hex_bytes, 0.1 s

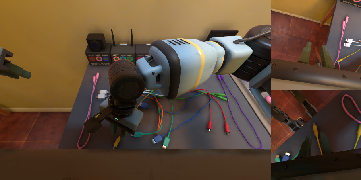R -55 375 86, -16 94 -30, -88 0 47, 24. L -348 243 226, 0 94 35, 100 0 1, 25. Base. Head 0 55. Camera 429, 0 82 57, 100 0 0

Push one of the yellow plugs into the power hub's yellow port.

8097FF8A88048007F5C88800800800800800800C54800800800800800
